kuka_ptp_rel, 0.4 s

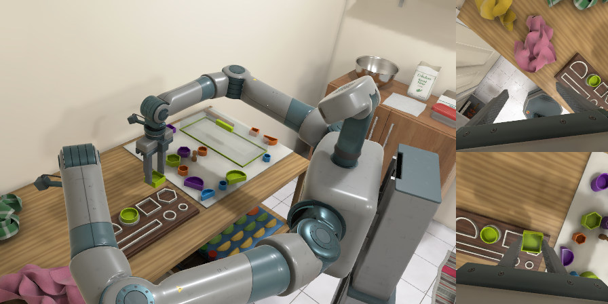R joints 95 23 -93 93 95 -89 82, 626 -71 109, 0 0 -100, -21 -98 0, 51. L joints 111 59 -94 106 104 -100 76, 553 369 227, -1 0 -100, 48 -88 0, 128. Torso joints 643. Base. Camera 86 917 1023, 23 -78 -58, -93 -36 11

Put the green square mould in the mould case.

R: PTP_REL {A1 -1.40, A2 -5.38, A3 -0.99, A4 -1.22, A5 -1.32, A6 1.80, A7 10.59}
R: GRIP(40.8)
L: PTP_REL {A1 0.20, A2 -0.16, A3 0.09, A4 -0.08, A5 0.16, A6 -0.23, A7 0.12}
SET_torso({t1 -2.1})
